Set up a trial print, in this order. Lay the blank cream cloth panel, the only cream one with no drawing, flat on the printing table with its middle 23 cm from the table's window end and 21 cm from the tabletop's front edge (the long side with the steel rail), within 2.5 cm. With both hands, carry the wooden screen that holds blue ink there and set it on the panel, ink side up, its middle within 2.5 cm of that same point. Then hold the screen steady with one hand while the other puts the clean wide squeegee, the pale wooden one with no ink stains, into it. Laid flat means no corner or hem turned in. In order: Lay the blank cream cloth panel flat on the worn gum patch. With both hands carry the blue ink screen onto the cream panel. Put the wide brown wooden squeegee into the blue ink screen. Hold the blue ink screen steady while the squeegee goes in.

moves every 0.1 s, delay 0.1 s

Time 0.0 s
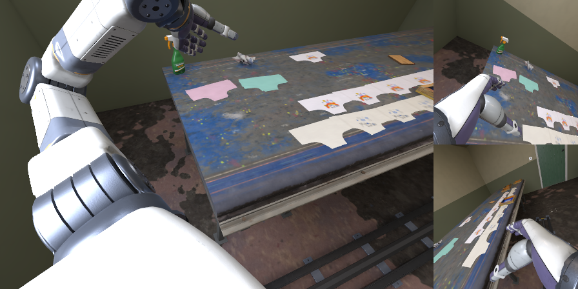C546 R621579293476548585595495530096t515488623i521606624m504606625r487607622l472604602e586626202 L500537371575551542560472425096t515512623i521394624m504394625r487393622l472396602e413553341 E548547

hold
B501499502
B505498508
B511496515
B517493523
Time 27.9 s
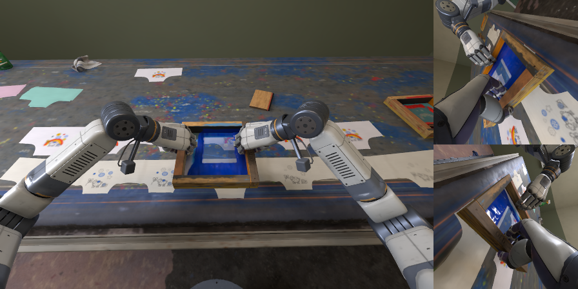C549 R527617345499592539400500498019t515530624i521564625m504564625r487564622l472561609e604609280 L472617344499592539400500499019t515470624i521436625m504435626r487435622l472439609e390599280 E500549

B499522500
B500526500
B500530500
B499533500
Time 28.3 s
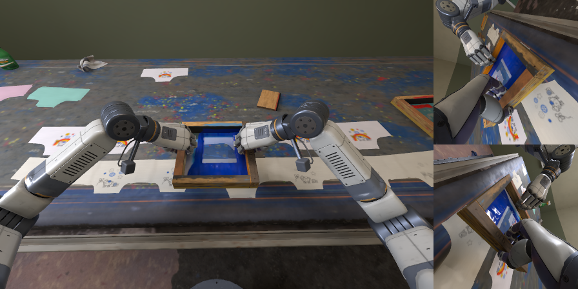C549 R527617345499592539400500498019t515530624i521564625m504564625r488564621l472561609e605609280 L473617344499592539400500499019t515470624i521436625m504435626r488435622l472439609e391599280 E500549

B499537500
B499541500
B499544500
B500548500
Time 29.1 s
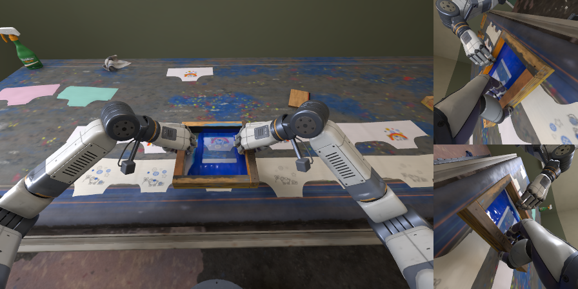C549 R527616345499592539400500498019t515530624i521564625m504564625r488564621l472561609e603609281 L472616344499592539400500499019t515470624i521436625m504435626r488435622l472439609e389599281 E500549

B499563501
B499565501
B499567500
B499569500
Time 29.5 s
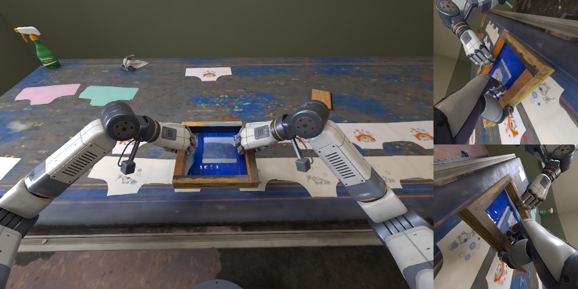C549 R527617345499592539400500498019t515530624i521564625m504564625r488564621l472561609e604609281 L473617344499592539400500499019t515470624i521436625m504435626r488435622l472439609e389599280 E500549

B498571500
R499499500 B499571500
B499574500
B498574500
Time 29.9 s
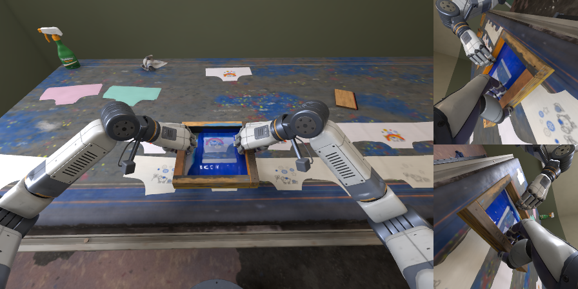C549 R527617345499592539400500498019t515530624i521564625m504564625r488564621l472561609e607609280 L472617344499592539400500499019t515470624i521436625m504435626r488435622l472439609e393599280 E500549

B499575500
B499575500
L500499500 B498575500
B499575500
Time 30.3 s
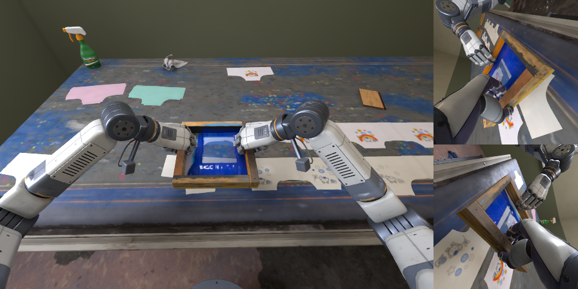C549 R527617345499592539400500498019t515530624i521564625m504564625r488564621l472561609e603609280 L473617344499592539400500499019t515470624i521436625m504435626r488435622l472439609e389599280 E500549

B499575500
B498574500
B499573500
B499572500
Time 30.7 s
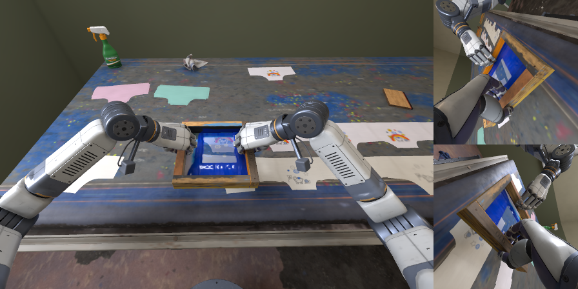C549 R527616345499592539400500498019t515530624i521564625m504564625r488564621l472561609e603609281 L473616344499592539400500499019t515470624i521436625m504435626r488435622l472439609e389599281 E500549

B499571501
B499570501
B499568500
B499566500
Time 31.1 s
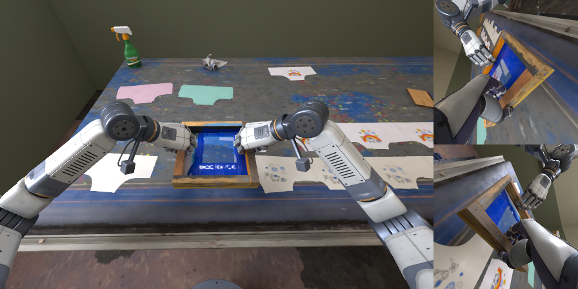C549 R527617345499592539400500498019t515530624i521564625m504564625r488564621l472561609e604609281 L473617344500592539400500499019t515470624i521436625m504435626r488435622l472439609e389599280 E500549

B499563500
B499561500
B499557500
B499556500
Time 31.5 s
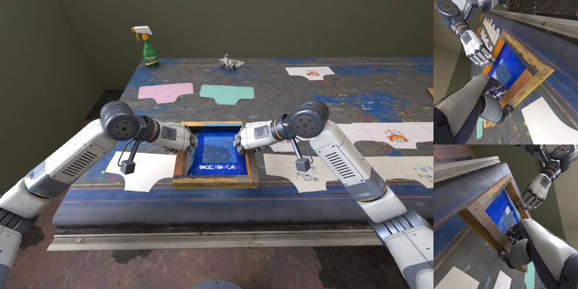C549 R527617345499592539400500498019t515530624i521564625m504564625r488564621l472561609e604609281 L473617344500592539400500499019t515470624i521436625m504435626r488435622l472439609e389599280 E500549

B499553500
B499549500
B499545500
B500542500
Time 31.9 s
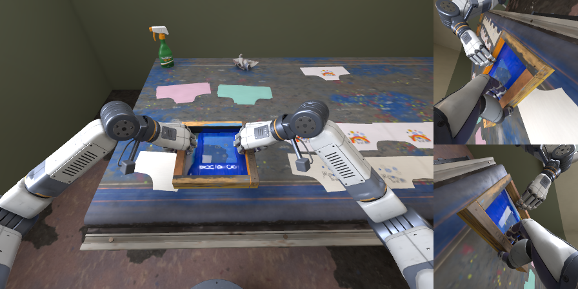C549 R527617345499592539400500498019t515530624i521564625m504564625r488564621l472561609e606609281 L473616344500592539400500499019t515470624i521436625m504435626r488435622l472439609e391599280 E500549

B500539500
B499535500
B499531500
B500526500
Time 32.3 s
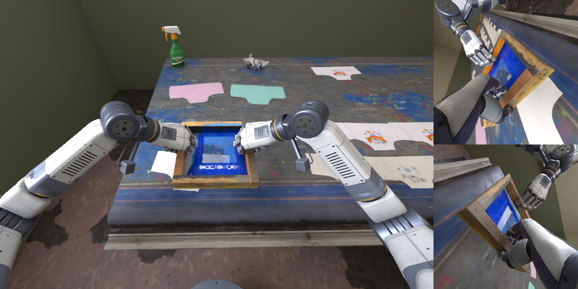C549 R527616345500592539400500498019t515530624i521564625m504564625r488564621l472561609e605609281 L473616344500592539400500499019t515470624i521436625m504435626r488435622l472439609e391599281 E500549

B500522500
B499518500
B500514500
B500510500
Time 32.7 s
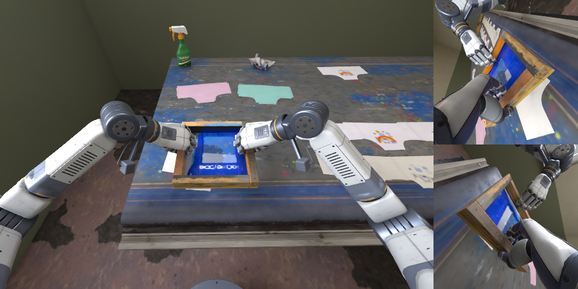C549 R527616345499592539400500498019t515530624i521564625m504564625r488564621l472561609e604609281 L473616344500592539400500499019t515470624i521436625m504435626r488435622l472439609e389599281 E500549

B499505500
Lt502473489m501511495r500504499
hold
hold
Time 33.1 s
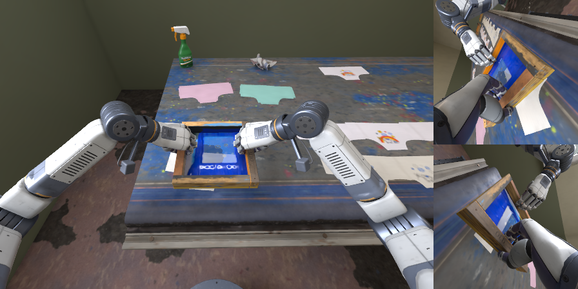C549 R527617345499592539400500498019t515530624i521564625m504564625r488564621l472561609e603609281 L472616344499592539400500499019t515470624i521436625m504436625r487435622l472439609e389599280 E500549

hold
hold
R497501500 L497501500
R494504501t501525491i499483494m501492497 L494504501
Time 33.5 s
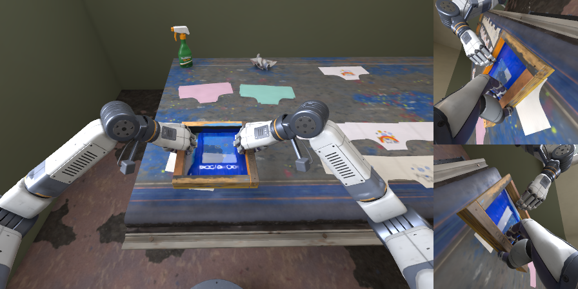C549 R526617345499592539400500498019t515530624i521564625m504564625r488564621l472561609e603609281 L472617344499592539400500499019t515470624i521436625m504436625r487435622l472439609e389599280 E500549

R488508502 L488508502
R482512503 L482512503
R479516503 L478517504
R478519504 L478520504
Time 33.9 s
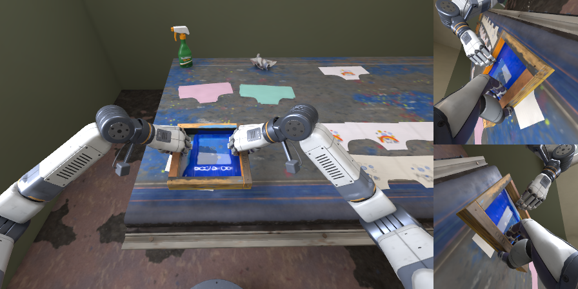C549 R520622346499592539400500498019t515529624i521564625m505564625r488564621l472561609e599612282 L466622345499592539400500499019t515470624i521436625m504436625r487435622l472439609e385599276 E500549

R483520503 L483520503
R489520502 L489519502
R496518500 L495518501
R499516499 L498516500
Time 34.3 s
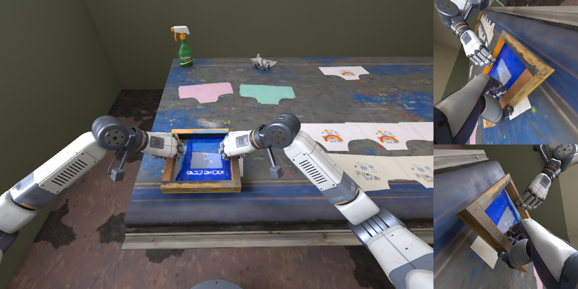C549 R515630347500592539400500498019t515529624i521564625m505564625r488564621l472561609e595615281 L461630346500592539400500499019t515470624i521436625m504436625r487435622l472439609e383600271 E500549

R500512499 L500512499
R501507500 L500507499
R501504500 L500504500
R500502500 L500503500
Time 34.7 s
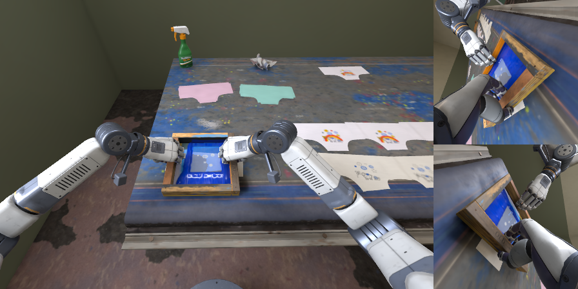C549 R515634347499592539400500498019t515529624i521564625m505564625r488564621l472561609e595616280 L461634346500592539400500499019t515470624i521436625m504436625r487435622l472439609e384601270 E500549

R500501499
R500500499
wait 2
R500501500t501514496i499492497m500496498r500498499 Lt501486496i500508498m500505498r500502499
Rt501500500i500499500m500499500r500499500 Lt501500500i500501500m500501500r500501500
Rt500498500i500502500m500502500r500502500l500502500 Lt500502500i500498500m500498500r500498500l500498500
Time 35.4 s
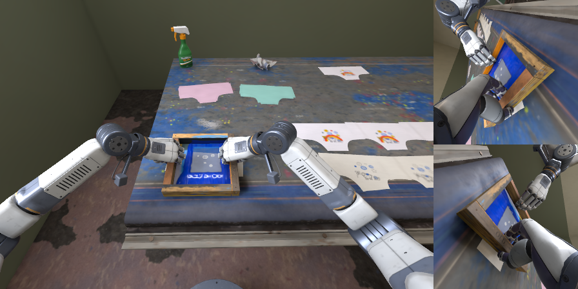C549 R515634347499592539400500498021t515529624i521564625m505565625r488565621l472561609e595616280 L461634346499592539400500498021t515471624i521435626m504435625r487435622l472439609e384601270 E500549

Rt500496500i500504500m500504500r500504500l500505500 L499501500t500504500i500496500m500496500r500496500l500495500
Rt500493500i500508500m500509500r500508500l499512500 Lt500508500i500492500m500492500r500492500l499488500
Rt500493500i500508500m500507500l500512500 Li500492500m500492500l500488500
Rt500496500i500505500m500504500 Lt500504500i500496500m500496500r500496500l501491500
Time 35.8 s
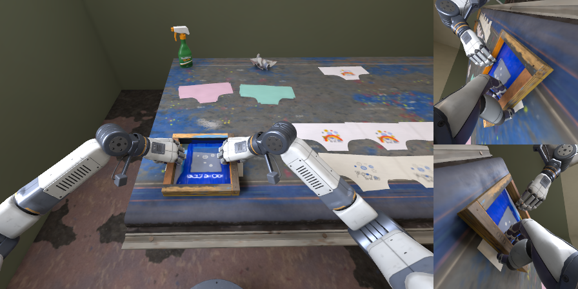C549 R515635347499592539400500498035t515522624i521571626m505572625r488571622l471571609e595616279 L461635346499592539400500498035t515478624i521428626m504428626r487428622l471429610e384601270 E500549

Ri500501500
R500497500t500499500i500501500m500501500r500501500l501502500 L501498500t500501500i500500499r500499500l501498500
R500493500r500501500 L500494500i500499500
R500486500t500496500i500504500m499504500r500504500l500504500 L500486500t500504500i500496500m500497500r500496500l500496500
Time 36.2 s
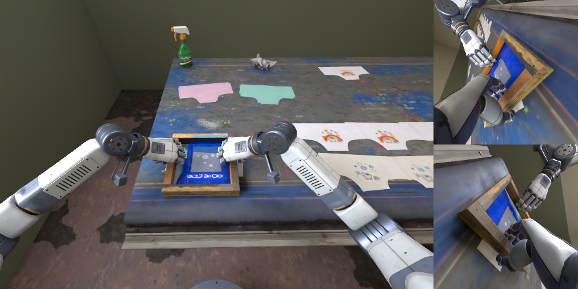C549 R515633347499592539400500498038t515520624i521574626m505573625r488573622l473575609e595616280 L461634346499592539400500498038t515480624i521427625m504427625r487426622l473425610e383601270 E500549

R500478500t500497500i500503500 L500477500
R503470501t500494500i500505500m500506500r500506500l500506500 L500470499t500505500i500496500m500495500r500495500l500495500
R507466502i500504500m500504500 L498466498t500503500
R512462504t500493500i500507500m500506500r500507500l501505500 L496463496t500503500i500497500m500497500l500497500
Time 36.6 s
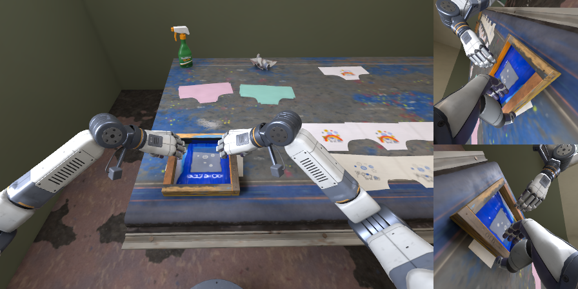C549 R517621348499592539400500498050t515514624i521579626m504580625r488580622l472582609e596612284 L460621346499592539400500498047t515484624i521422625m504422625r487421622l473419610e382597273 E500549

R518457506l500504500e506483514 L495459494
R524454508t500493500i500507500m500507500r500507500l500507500 L493457493i500499500r500499500
R527453508 L492456492
R528454509t500493500i500506500m500507500r500507500l500506499 L492457492
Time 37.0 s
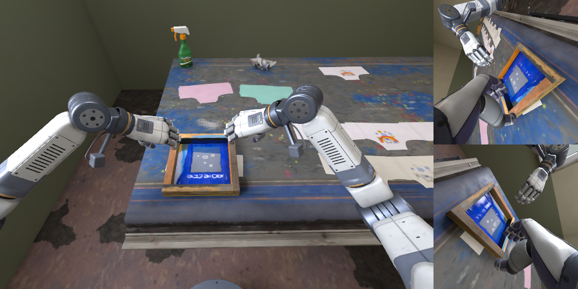C549 R526602351499592539400500498064t515507624i521587626m504587625r488587622l472589609e599604290 L457603343499592539400500498050t515486624i521421625m504421626r487420622l473418610e379591275 E500549

R528455509 L492458492
R527457509t500494500i500506500m500506500r500506500l500505498 L492459492
R526460508 L492462492
R521467507t500496500i500504500m500504500r500503500l500504499 L494469494
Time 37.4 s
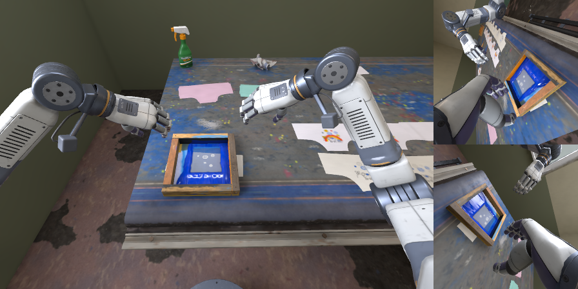C549 R536587354499592539400500498076t515502624i521592626m504593625r488593622l472594607e603594295 L454589340499592539400500498050t515486624i521421625m504421626r487420622l473418610e377584278 E500549

R514477505m500502500r500502500 L496479496
R507488503 L498489498
R503495501
hold
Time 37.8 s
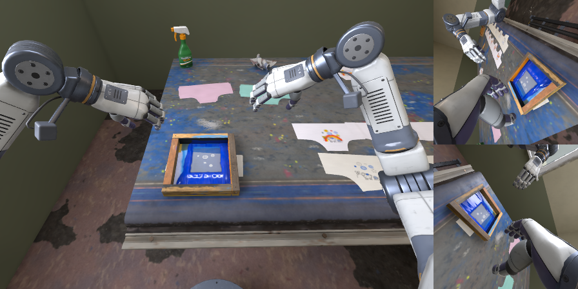C549 R540581355499592539400500498080t515499624i521594626m504594625r488595622l473594607e604590296 L453583339499592539400500498050t515486624i521421625m504421626r487420622l473418610e377581279 E500549

R500500500 L500500500
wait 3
Rt500499500i500502499
Rt500490499i500512496m500506498r500503499
Rt500478494i500523490m500517494r500512497l499507497
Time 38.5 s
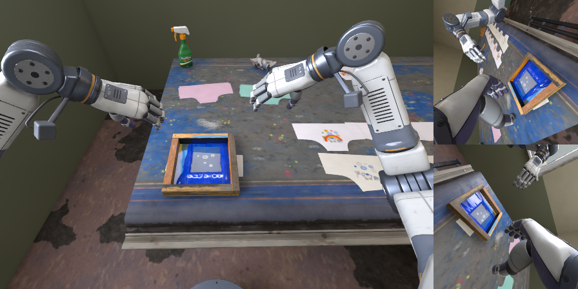C549 R540581355499592539400500498085t515497624i521597625m504595625r488595622l473594607e604590296 L453583339499592539400500498050t515486624i521421625m504421626r487420622l473418610e377581279 E500549

Rt501472488i500530485m500527489r500522492l498516491
Rt501475485i500521488m500526487r500529486l498523484
Rt501484487i500514490l499521483
Rt499493493m500511493
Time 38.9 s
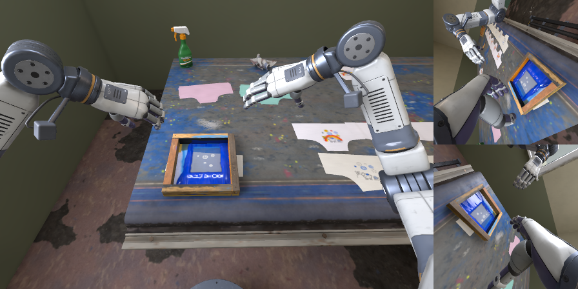C549 R540581355499592539400500498096t516465608i521628609m504626611r487626608l471617593e604590296 L453583339499592539400500498050t515486624i521421625m504421626r487420622l473418610e377581279 E500549

Rt499498496r500507495
Rl499504496
Rl499504496 B500499500
Rl499504495 B501497501
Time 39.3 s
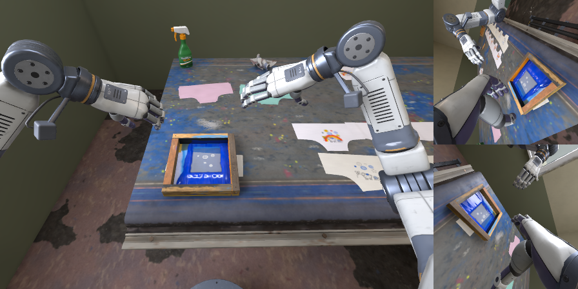C549 R540581355500592539400500498096t515464606i521630607m504630609r487631605l470622587e604590296 L453583339499592539400500498050t515486624i521421625m504421626r487420622l473418610e377581279 E500549

Rl499504495 B501494503
B500490504
B500487505
B500484507
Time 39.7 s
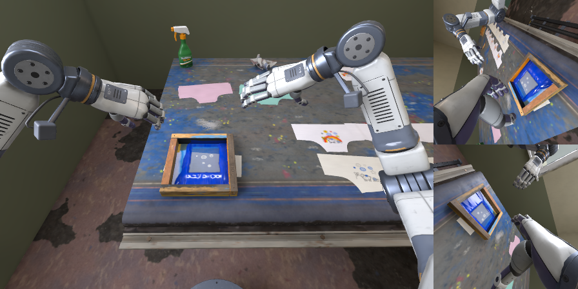C549 R540581355500592539400500498096t515464606i521630607m504630609r487631604l469625583e605590297 L453583339499592539400500498050t515486624i521421625m504421626r487420622l473418610e377581279 E500549

B500480509
B500477510
B500474511
B499471512
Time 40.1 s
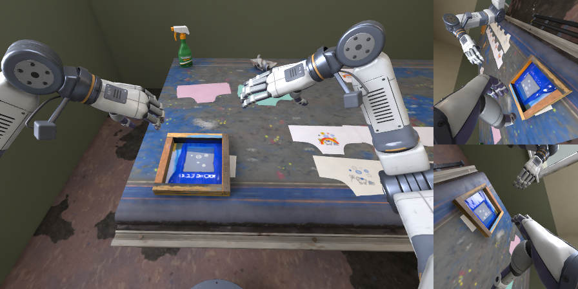C549 R540581355500592539400500498096t515464606i521630607m504630609r487631604l469625583e603590296 L453583339499592539400500498050t515486624i521421625m504421626r487420622l473418610e376581279 E500549

B499468513
B499464514
B498461516
B498459517
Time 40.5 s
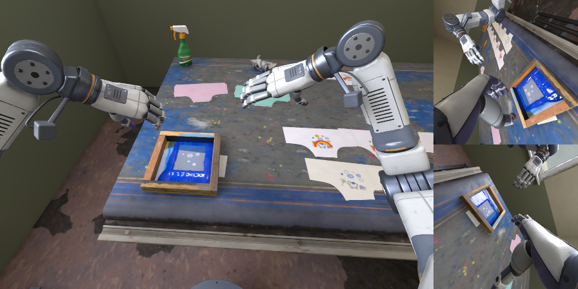C549 R540581355500592539400500498096t515464606i521630607m504630609r487631604l469625583e603590296 L453583339499592539400500498050t515486624i521421625m504421626r487420622l473418610e375581280 E500549

B497456518
B496452519
B495450520
B494448521
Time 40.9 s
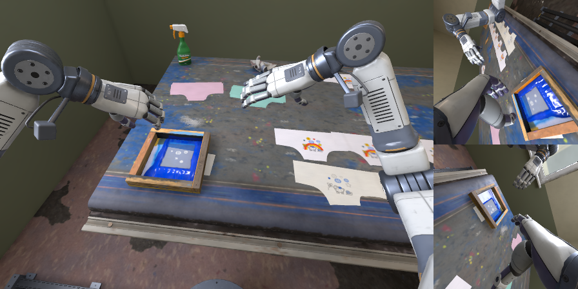C549 R540581355500592539400500498096t515464606i521630607m504630609r487631604l469625583e604590296 L453583339499592539400500498050t515486624i521421625m504421626r487420622l473418610e377581279 E500549

B493445522
B492443524
B491441524
B489439524
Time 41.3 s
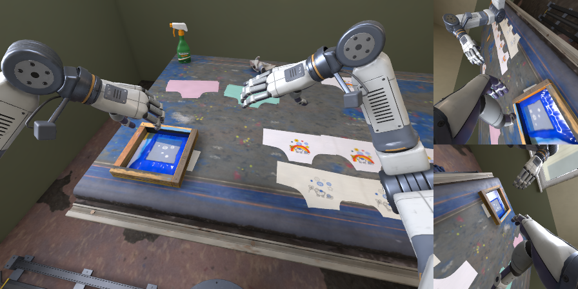C549 R540581355500592539400500498096t515464606i521630607m504630609r487631604l469625583e604590296 L453583339499592539400500498050t515486624i521421625m504421626r487420622l473418610e377581279 E500549

B487436525
B486434527
B484434527
B482432527
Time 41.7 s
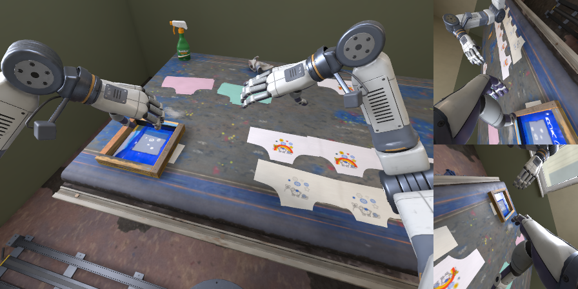C549 R540581355500592539400500498096t515464606i521630607m504630609r487631604l469625583e604590296 L453583339499592539400500498050t515486624i521421625m504421626r487420622l473418610e377581279 E500549

B481431527
B478429528
B476429529
B475429529
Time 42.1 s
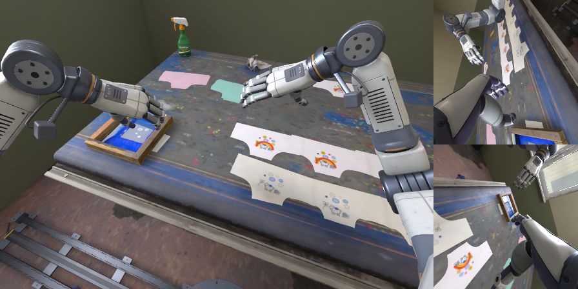C549 R540581355500592539400500498096t515464606i521630607m504630609r487631604l469625583e601590297 L453583339499592539400500498050t515486624i521421625m504421626r487420622l473418610e374581282 E500549

B474430529
B472431529
B470429530
B468430529
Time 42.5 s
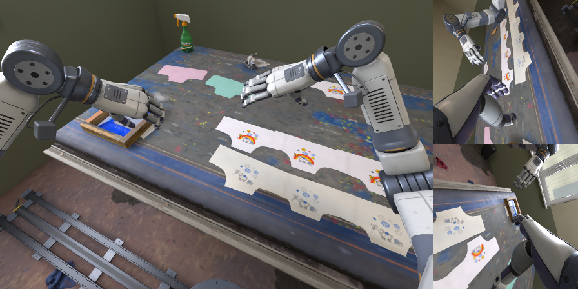C549 R540581355500592539400500498096t515464606i521630607m504630609r487631604l469625583e602590297 L453583339500592539400500498050t515486624i521421625m504421626r487420622l473418610e374581282 E500549

B466431529
B466433529
B464434529
B463436529
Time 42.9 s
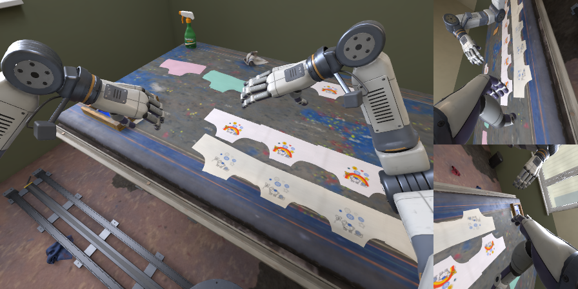C549 R540581355500592539400500498096t515464606i521630607m504630609r487631604l469625584e602590297 L453583339499592539400500498050t515486624i521421625m504421626r487420622l473418610e374581282 E500549

B463437528
B462439528
B461441527
B461444527
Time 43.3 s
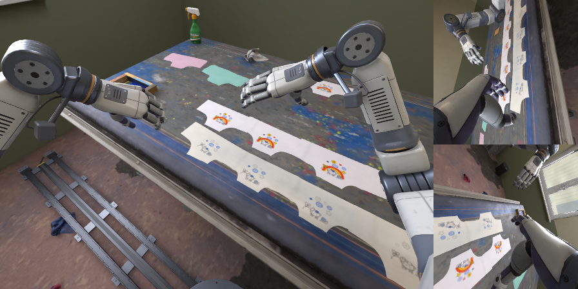C549 R540581355499592539400500498096t515464606i521630607m504630609r487631604l469625584e604590297 L453583339499592539400500498050t515486624i521421625m504421626r487420622l473418610e377581279 E500549

B461446526
B461448526
B461450525
B462453524
